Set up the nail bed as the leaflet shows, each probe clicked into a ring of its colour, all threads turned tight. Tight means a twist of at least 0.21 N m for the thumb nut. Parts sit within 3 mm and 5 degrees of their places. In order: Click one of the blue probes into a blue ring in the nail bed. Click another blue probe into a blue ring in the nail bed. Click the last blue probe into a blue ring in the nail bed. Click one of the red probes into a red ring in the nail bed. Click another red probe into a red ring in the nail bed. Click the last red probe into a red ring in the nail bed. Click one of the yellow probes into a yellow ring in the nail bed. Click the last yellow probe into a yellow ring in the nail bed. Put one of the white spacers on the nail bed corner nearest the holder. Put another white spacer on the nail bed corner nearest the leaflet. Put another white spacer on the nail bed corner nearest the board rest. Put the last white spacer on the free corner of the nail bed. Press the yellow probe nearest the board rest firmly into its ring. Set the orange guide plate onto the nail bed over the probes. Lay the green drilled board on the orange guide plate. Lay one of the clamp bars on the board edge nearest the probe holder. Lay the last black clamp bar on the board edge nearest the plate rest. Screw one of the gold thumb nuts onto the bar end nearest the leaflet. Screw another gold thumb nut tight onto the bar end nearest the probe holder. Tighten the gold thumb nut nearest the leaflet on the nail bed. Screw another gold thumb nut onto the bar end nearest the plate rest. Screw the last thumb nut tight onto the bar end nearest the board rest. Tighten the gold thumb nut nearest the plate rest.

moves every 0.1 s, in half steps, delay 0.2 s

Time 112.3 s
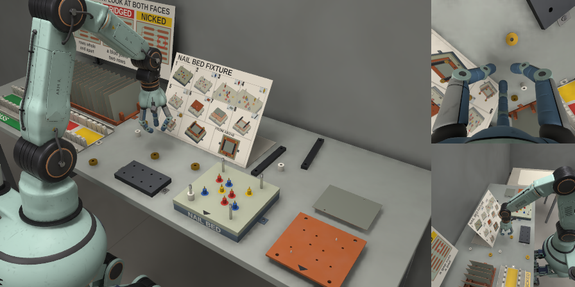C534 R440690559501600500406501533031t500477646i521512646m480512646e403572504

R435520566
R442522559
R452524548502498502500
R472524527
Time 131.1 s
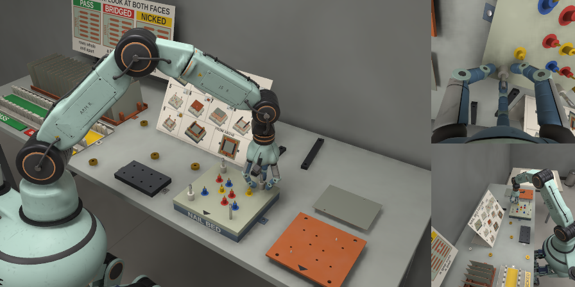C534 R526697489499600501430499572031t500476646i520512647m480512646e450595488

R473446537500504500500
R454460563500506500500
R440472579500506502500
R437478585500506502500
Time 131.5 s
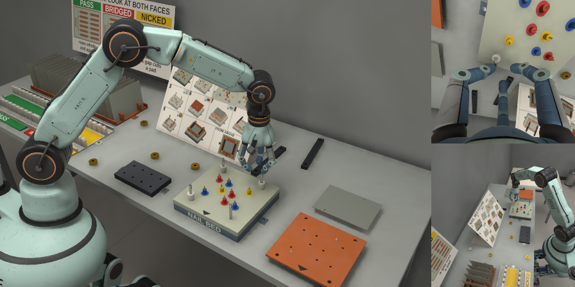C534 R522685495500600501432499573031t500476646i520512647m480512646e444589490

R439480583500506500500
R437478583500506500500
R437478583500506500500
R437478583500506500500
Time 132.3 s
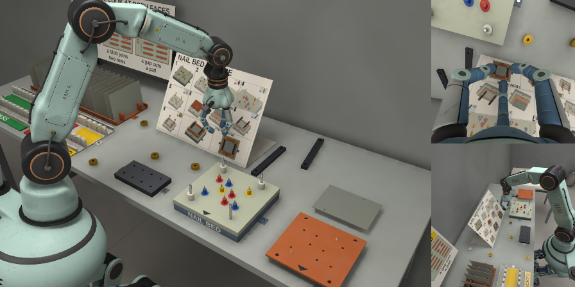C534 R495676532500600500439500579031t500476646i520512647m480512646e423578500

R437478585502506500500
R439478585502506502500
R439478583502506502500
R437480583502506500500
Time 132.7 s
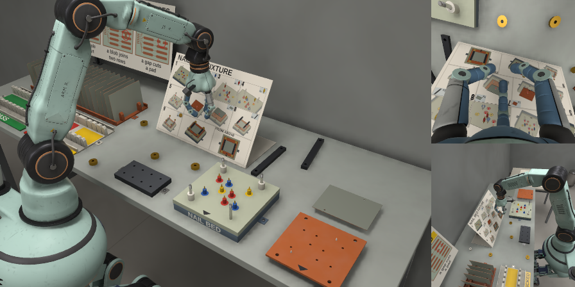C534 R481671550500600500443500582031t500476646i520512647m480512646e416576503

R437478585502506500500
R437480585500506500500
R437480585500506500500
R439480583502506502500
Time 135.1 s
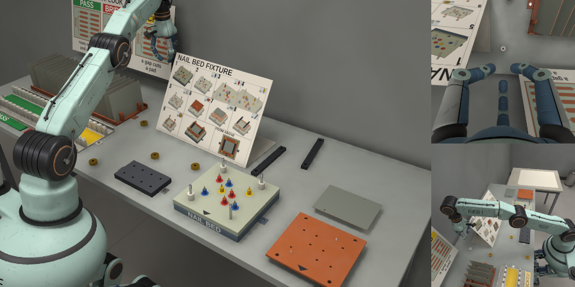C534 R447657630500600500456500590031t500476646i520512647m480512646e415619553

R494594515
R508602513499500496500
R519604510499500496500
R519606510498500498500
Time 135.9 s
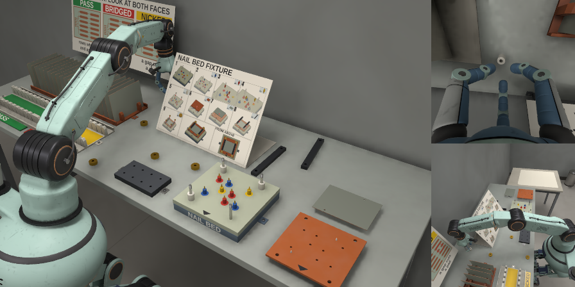C534 R448696634505600495456507590031t500476646i520512647m480512646e414624555

R504518499
R500506500
hold
hold
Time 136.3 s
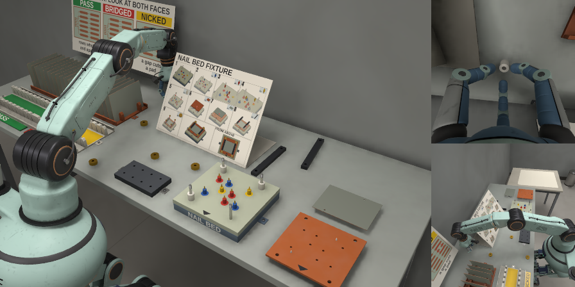C534 R449703633505600496456506590031t500476646i520512647m480512646e416625555

hold
R498508500498500498500
R498516498
R498524498
R500526500500498500500
R500524500
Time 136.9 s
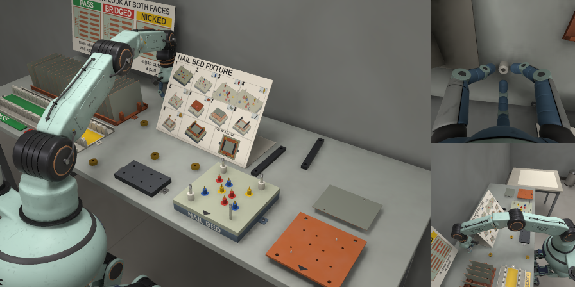C534 R449705632506600495456507590031t500476646i520512647m480512646e415625555

R500518500
R500510500
hold
hold
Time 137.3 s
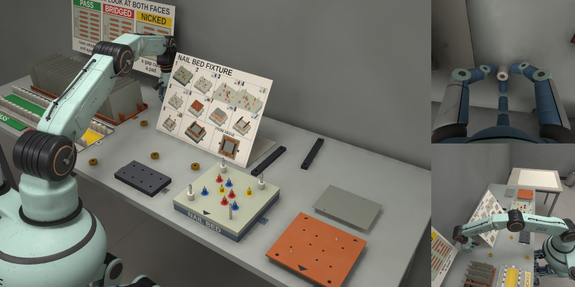C534 R449710632506600495456507589031t500476646i520512647m480512646e416627556

hold
Rt500504500i495497499m503498500
hold
Rt500504500m503498500
Rt500504500i496498500m503498500
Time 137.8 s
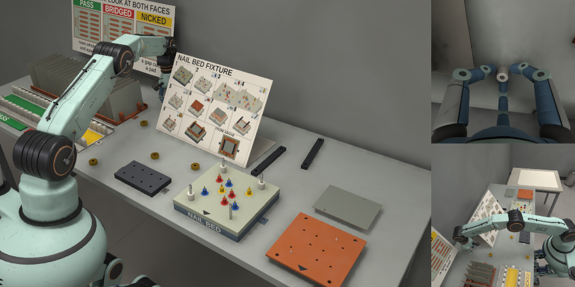C534 R449710632506600495456507589028t500478646i518511647m481511646e416627556

Rt500504500i497498500m503498500
Rt500504500i497498500m503498500
Rt500504500i496498500m504498500
Rt500499500i501500500m504498500
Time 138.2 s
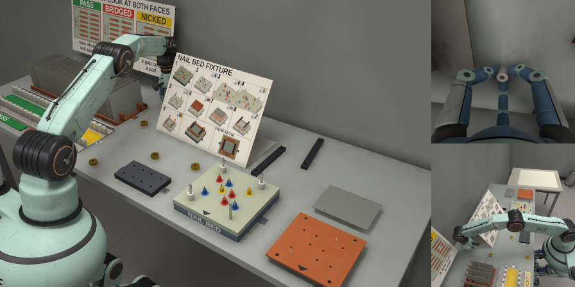C534 R449710632506600495456507589019t500483646i514508646m484509646e416627556

Rt500503498i497498498m503498498
Rt500507496i492495495m508495495
Rt500510496i488493494m510494494
Rt500507497i491495495m508495496
R498494498
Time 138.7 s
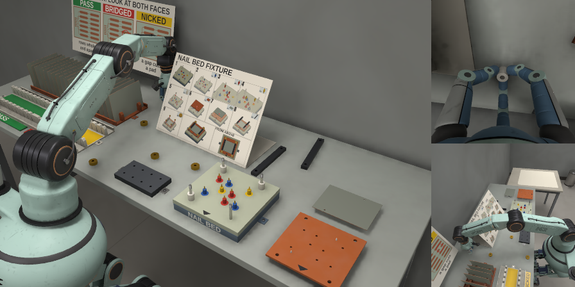C534 R449710632506600495456507589016t500484646i513508646m486508646e416627556

R495482495t500507497
R478476481i492494496m508495496
R453476458
R433476439i491494495m509495495
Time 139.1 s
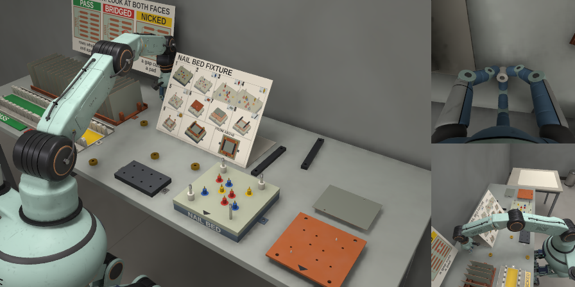C534 R449709632506600495456507589015t500484646i512508646m486508646e415625556

R422476428500502502500t500508496i490493494m509494495
R432478419t500510496i489492494m511494494
R449478409500500504500t500510495i488492493m511493494
R472476402501500504500
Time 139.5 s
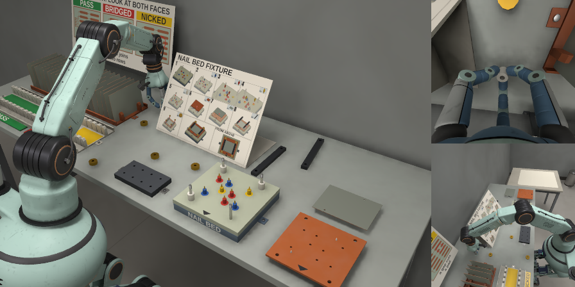C534 R435703620506600496456507590014t500484646i512507646m486508646e409605547

R497476395501502504500
R517478395500502504500
R533478397500502504500
R543480401501502504500
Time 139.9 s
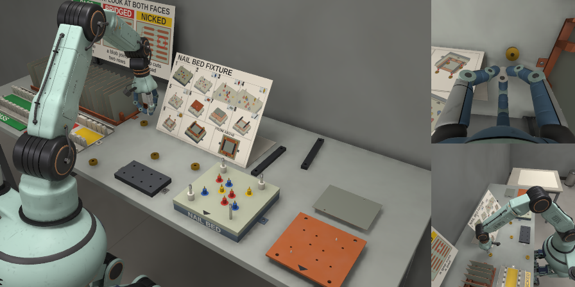C534 R429698599505600497457504590014t500485646i512508646m487508646e406588531

R546482403
R548484403500502502500
R550484403
R550486403
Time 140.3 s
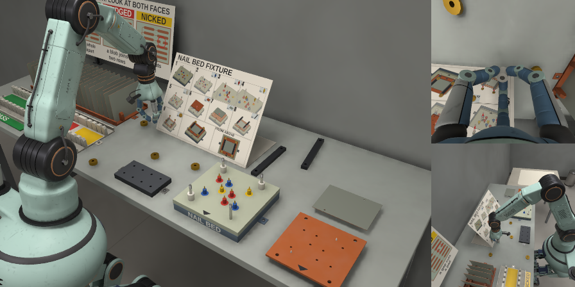C534 R437694577502600499458502591014t500485646i512508646m487508646e406578516

R552486404498500502500
R552488406
R554488406
R554490408i489491493
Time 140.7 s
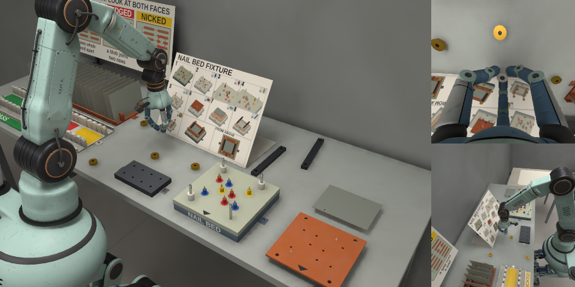C534 R448691556501600500458501591014t500485646i512508646m487508646e406572504

R556490406
R556490406
R554488406
R554488404
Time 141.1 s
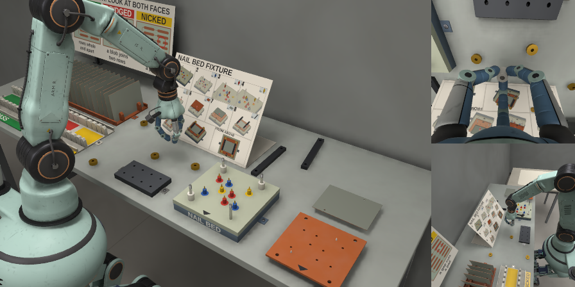C534 R459689535500600500458500591014t500485646i512507646m487508646e405570497

R556490406
R556490404
R556490406498502500500
R556490404
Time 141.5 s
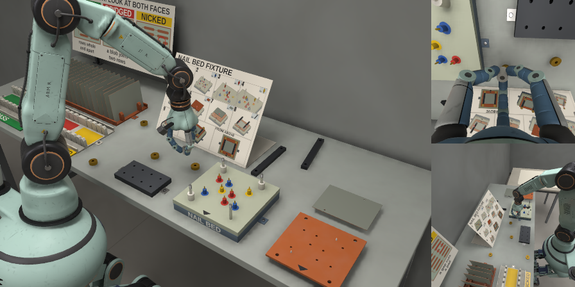C534 R471686515501600500458500591014t500485646i512507646m487508646e406569493

R556490404
R556490406
R556490406
R556490406
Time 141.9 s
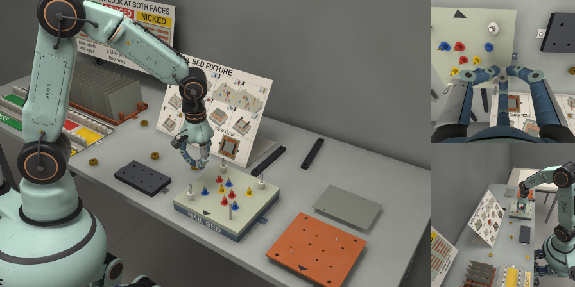C534 R483684494500600500459500591014t500485646i512507646m487508646e412570490

R556490406
R556492406500500500500
R551494412
R539502432498500500500
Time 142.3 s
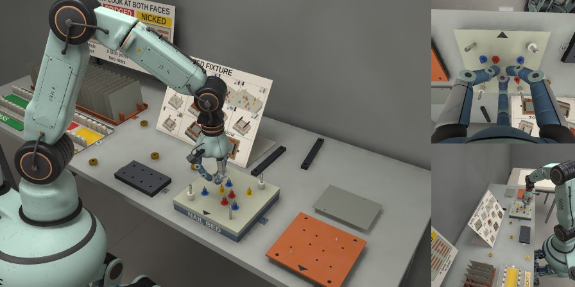C534 R495681473501600500459500591014t500485646i512507646m487508646e421573485

R521516464
R508518487
hold
R500502500
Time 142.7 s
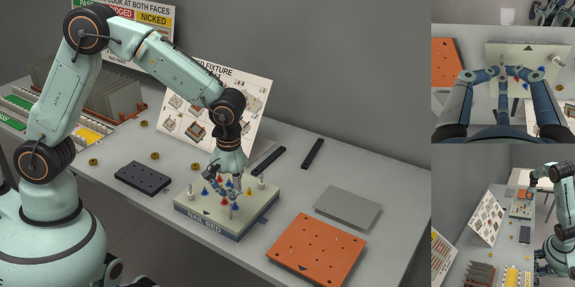C534 R503682459500600500459500591014t500485646i512507646m487508646e429577479

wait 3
Ri489490493m510492494
hold
hold
R498506500498500498500
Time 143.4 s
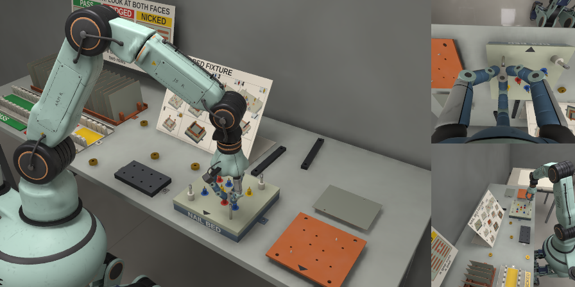C534 R503683458501600500459501591014t500484646i512507646m486507646e430577479

R498512500497500496500
R498514500497500496500
R498516502497500496500
R498518502
R500520500
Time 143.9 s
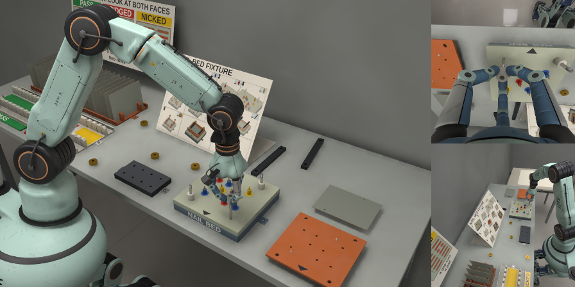C534 R503685458503600498459503591014t500484646i512507646m486507645e429577480

R500530500
R500540500
R500546500
R500542500
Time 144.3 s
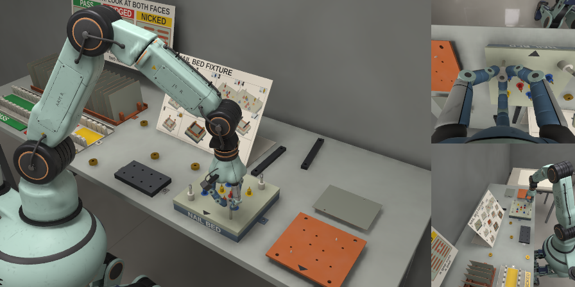C534 R502690458504600497459505591014t500484646i512507646m486507645e431578480

R500534500
R500520500
R500510500
hold
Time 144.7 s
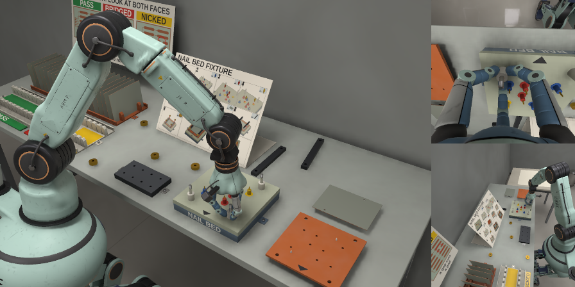C534 R502699458504600497459505591014t500484646i512507646m486507645e436581479

hold
Rt500508497i492493495m508495496
R500500500t500503499i497498499m503498499
Rt500499500i501501500m499501500
R500500500t500497500i503502500m497502500
Rt500495500i504502500m496502500
Rt500494500i507504500m494503500
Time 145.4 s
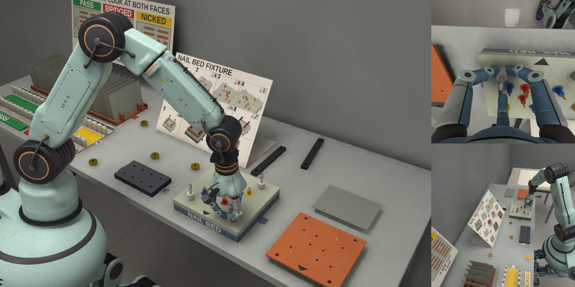C534 R502700458504600497459505591016t500483646i513507646m486508646e436581479

Rm496503500
Rt500498500m498502500
Rm499501501
R500496500
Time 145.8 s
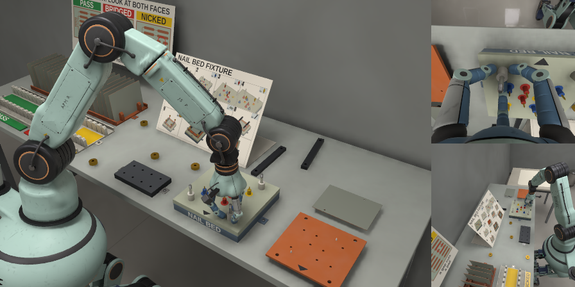C534 R502700458504600497459505591028t500477646i519510646m481510646e436582479

R500490500
R500472500
R500454500
R500440500
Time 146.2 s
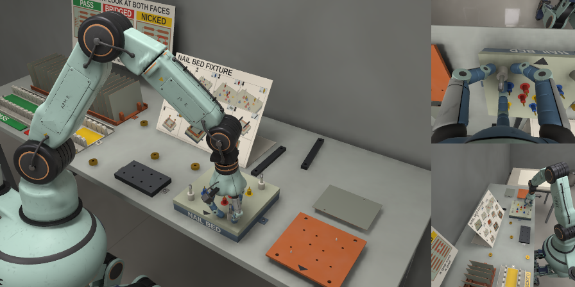C534 R502699458504600497459505591031t500477646i521512646m480512647e436581479

R500434500
R500446498
R500466498
R500486500
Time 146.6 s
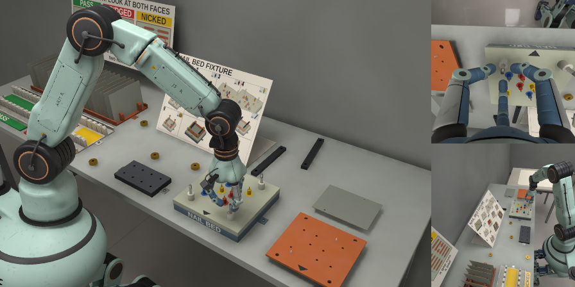C534 R502687458504600497459505591031t500477646i521512646m480512647e429577480

hold
R500500500
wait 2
B499498500
B499494500
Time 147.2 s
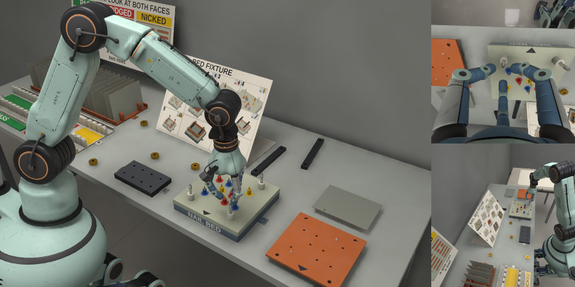C534 R502683458504600497459505591031t500477646i521512646m480512647e427576480

B498490500
B498486500
B497482500
B497478500
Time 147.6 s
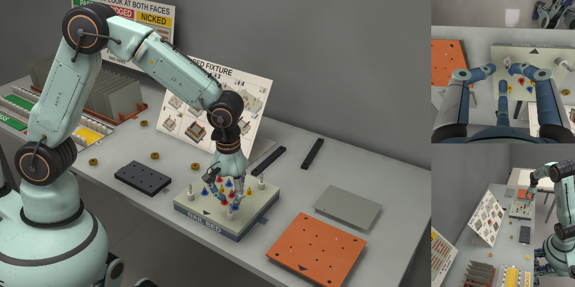C534 R504683456504600497459505591031t500477646i521512646m480512647e429576479

B496475500
B495472500
B495470500
R500500500 B495467500
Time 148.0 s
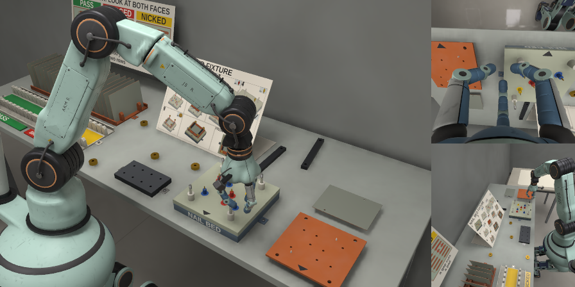C534 R511683449504600497459505591031t500477646i521512646m480512647e435576472

B495465500
B494463500
B494463500
B494462500
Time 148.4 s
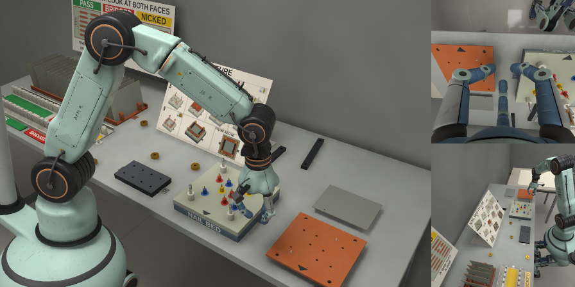C534 R522683438504600497459505591031t500477646i521512646m480512647e445576462

B494462500
B494462500
B494463501
B494464501
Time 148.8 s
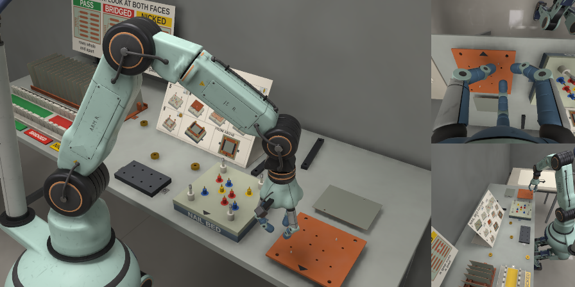C534 R533683426504600497459505591031t500477646i521512646m480512647e457576450

B494466500
B494468500
B495470500
B496474500
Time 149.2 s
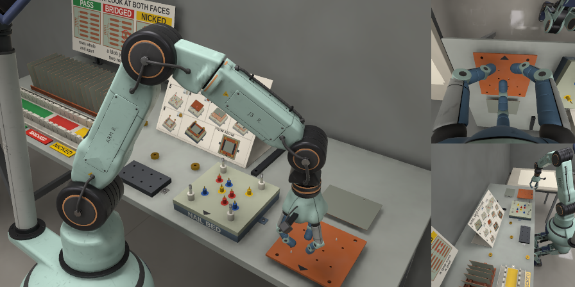C534 R544683415504600497459505591031t500477646i521512646m480512647e468576438

B496476500
B497479500
B497483500
B498487500
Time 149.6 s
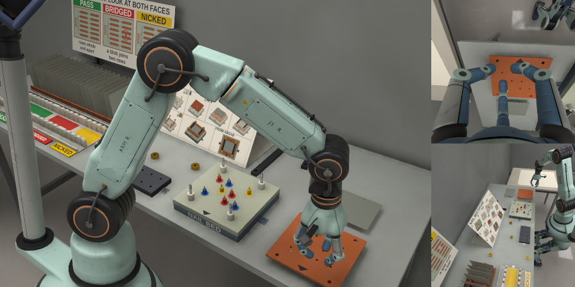C534 R552683407504600497459505591031t500477646i521512646m480512647e476576429

B499491500
B499495500
hold
hold
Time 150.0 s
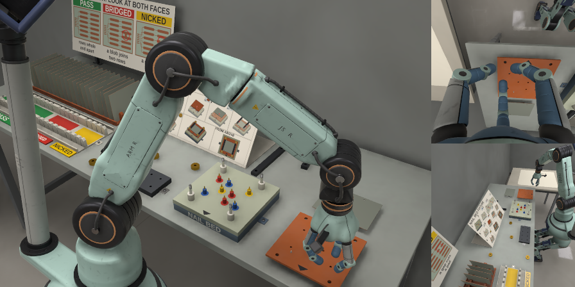C534 R556683403504600497459505591031t500477646i521512646m480512647e481576425

hold
hold
hold
hold
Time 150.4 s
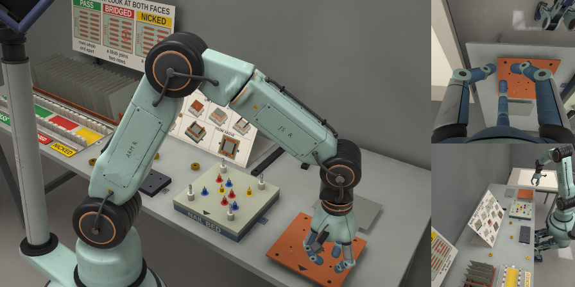C534 R556683403504600497459505591031t500477646i521512646m480512647e481576425

R495498511t500504500i497498500m504498500
R487498525t500505500
R476498549i497498500m504498500
R465500570502500502500t500501500i499500500m502499499
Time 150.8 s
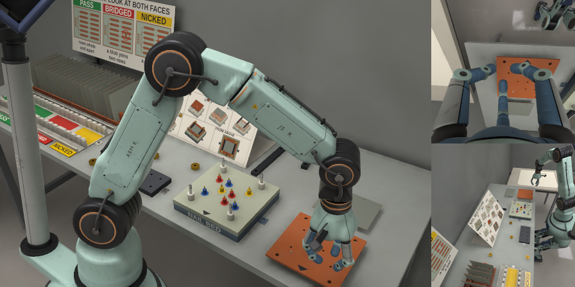C534 R555683405504600497459505591028t500479646i520511646m481511647e480576425

R459504586t500504498i494497498m507496497
R457506589t500502500i498499500m503498499
R454506591t500505498i494497497m507496497
R454506593502500502500t500508497i491495495m509495495
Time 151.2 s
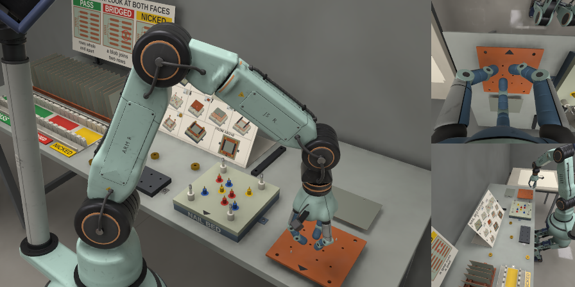C534 R548683420503600497459504591019t500483646i516509645m486508645e474573430

R454508593t500498501i501501501m496502502
R456508591504500502500t500495502
R454506593
R454506593
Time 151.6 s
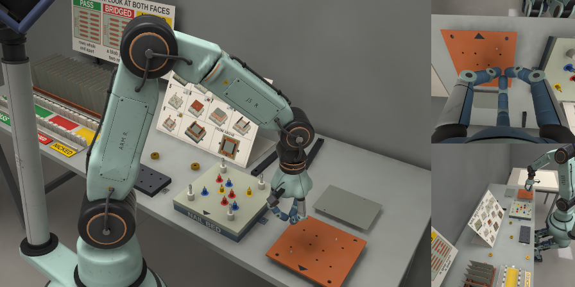C534 R538685440502600497459504591010t500486645i511507644m490506644e467571435

R454508593m499501500
R456508593504498502500
R456506593
R456506591504500502500
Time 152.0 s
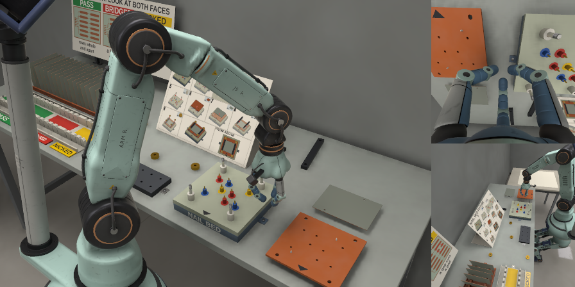C534 R528686461502600498459503591021t500482646i515509646m484509647e462570438

R459510584
R467514572
R481520542502500502500
R494524513
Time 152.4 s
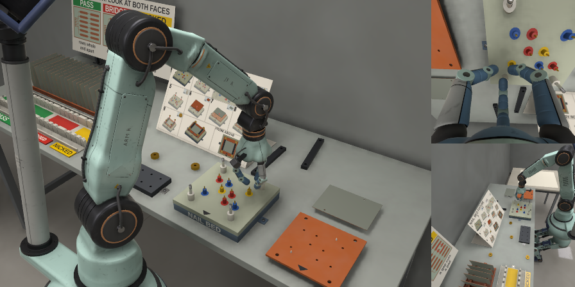C534 R518688480501600499458501591021t500482647i515509646m484509646e461571442

R500516500
hold
hold
hold
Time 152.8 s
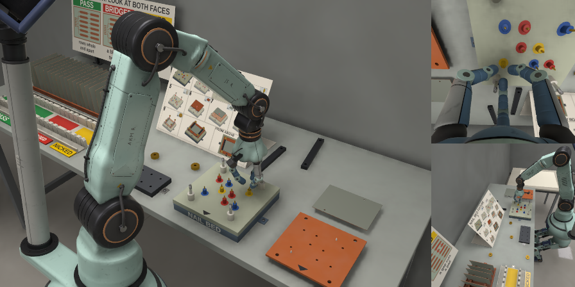C534 R517692483500600500458500591021t500482647i515509646m484509646e463572445

hold
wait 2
R500510500
R500522500
R498532500
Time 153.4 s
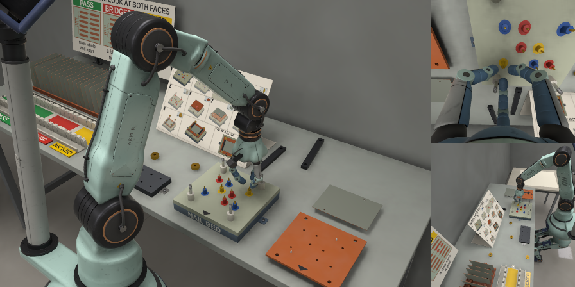C534 R517692483500600500458500591021t500482647i515509646m484509646e463572445

R498534500502500500500
R500530500
R500522500
R500512500
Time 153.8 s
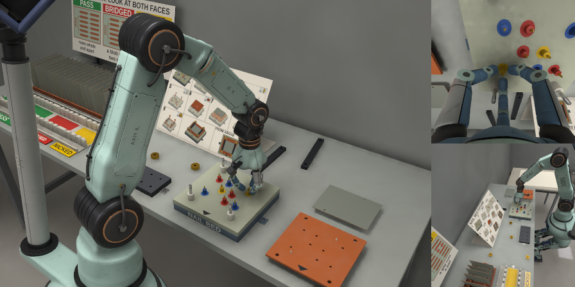C534 R516698483500600500459499591021t500482647i515509646m484509646e466574447

hold
hold
hold
Rt500505500i497498500m504498500
hold
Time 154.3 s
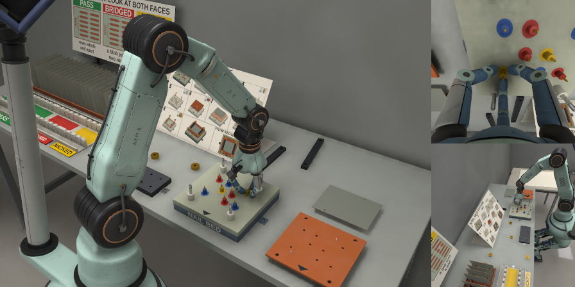C534 R517701483500600501459499591021t500482647i515509646m484509646e467575448

Rt500505500i497498500m504498500
Rt500505500i496498500m504497500
Rt500505500i496498500m504497500
Rt500500499i496498500m504497500
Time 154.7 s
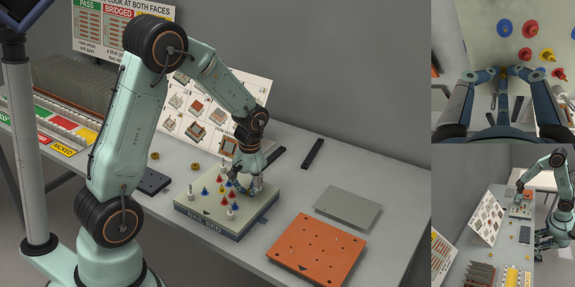C534 R517701483500600501459499591013t500486647i513507646m488507647e467575448

Rt500501499i500499500m501499499
Rt500508496i492495495m509495494
Rt500515493i485491490m516491489
Rt500519490i479488485m522488485
Rm521488486
